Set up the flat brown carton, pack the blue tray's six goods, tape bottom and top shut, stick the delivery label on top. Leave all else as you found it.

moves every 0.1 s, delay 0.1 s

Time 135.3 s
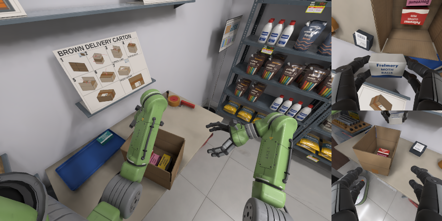C543 R551629338423561519516490598109t518437647i518563647m482563647r482437646e565615262 L471626361470583546453529417071t518545646i518458647m482458647r482544647e464620274

L531515446493499484500
L518511465493499490500
L506504486496500496500
hold
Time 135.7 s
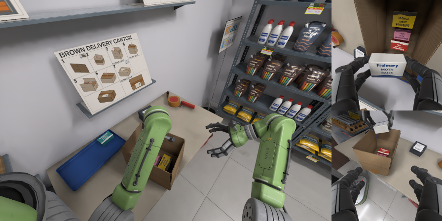C543 R551630339423561519516490598109t518437647i518563647m482563647r482437646e565616262 L483631343484590541460532414071t518545646i518458647m482458647r482544647e460620264

hold
L500500499
hold
L499507499496500501500
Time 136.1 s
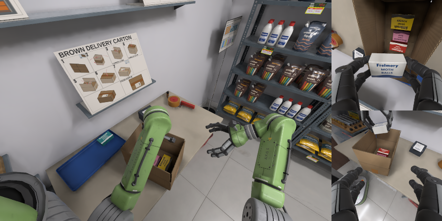C543 R551630338423561519516490598109t518437647i518563647m482563647r482437646e565616261 L483632343485590540459531414071t518545646i518458647m482458647r482544647e460619263

L499521503490500503500
L500533506485500505500
L501539506483500505500
L501543503485500505500
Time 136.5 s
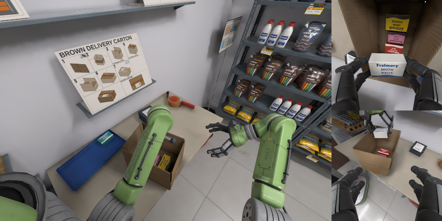C543 R551630339423561519516489598109t518437647i518563647m482563647r482437646e565616262 L483642345480595525458515410071t518545646i518458647m482458647r482544647e463617270

L500546499490500503500
L501548496495500502500
L502548494498500501500
L503545494
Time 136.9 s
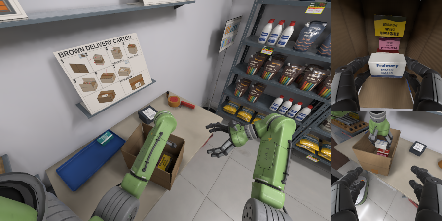C543 R551630338423561519516490598109t518437647i518563647m482563647r482437646e565616261 L483662344475596512458500409071t518545646i518458647m482458647r482544647e463623271

L503539496
L502531498
L501524499
L500516498
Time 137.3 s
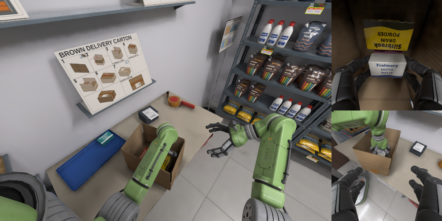C543 R551630338423561519516490598109t518437647i518563647m482563647r482437646e565616262 L484677343474596511458500409071t518545646i518458647m482458647r482544647e463629269

L499507498
hold
hold
hold
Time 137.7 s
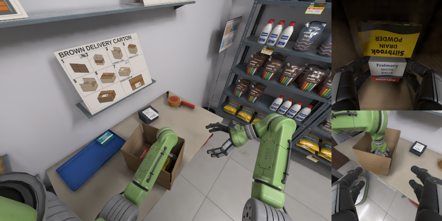C543 R551630338423561519516490598109t518437647i518563647m482563647r482437646e565616262 L484680343475596512458500409071t518545646i518458647m482458647r482544647e462630269

hold
hold
L499499499
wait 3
Lt500494500i500511499m500511499r500488499
L499500499t500501500i500500501m500500501r500500501
L499499499i500499500m500499500r500501500
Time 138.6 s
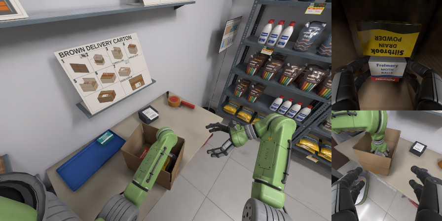C543 R551630338423561519516490598109t518437647i518563647m482563647r482437646e565616262 L484680343475596512458500409072t518545647i518458647m482458647r482545647e462630268

L499498499t500501500i500499500m500499500r500501500
L500495499t500502500i500498500m500498500r500501500
L499490499t500503500i500498500m500498500r500502500
L498473501t500506500i500492500m500492500r500506500
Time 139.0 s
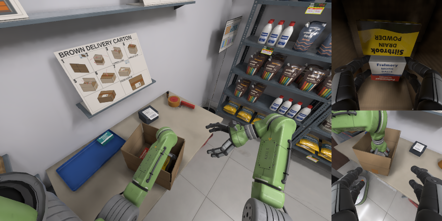C543 R551630338423561519516490598109t518437647i518563647m482563647r482437646e565616262 L484679343475596512458500409076t518547647i518455647m482455647r482547647e462629268

L497455502t500504500m500493500r500505500
L497445503
L496445503501500499500i500498499
L496446502505500498500
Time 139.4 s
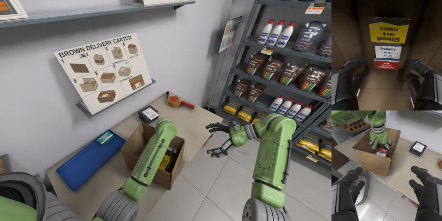C543 R551630338423561519516490598109t518437647i518563647m482563647r482437646e565616262 L483661344475596513458501409088t518552647i518448647m482448647r482552647e463620271

L497447500509500497500
L497450499514499497500e497494491
L494454502517498498500
L486460510518496502500
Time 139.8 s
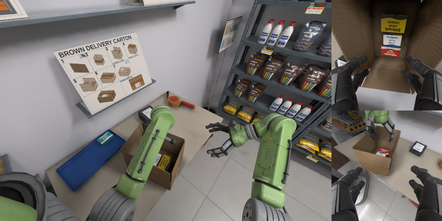C543 R551629338423561519516490598109t518437647i518563647m482563647r482437646e565616262 L482639345480594528459517411088t518552647i518448646m482448647r482552647e462616267

L476465521518493507500
L463477530514491513500
L453489536509491517500
L446499538502493518500
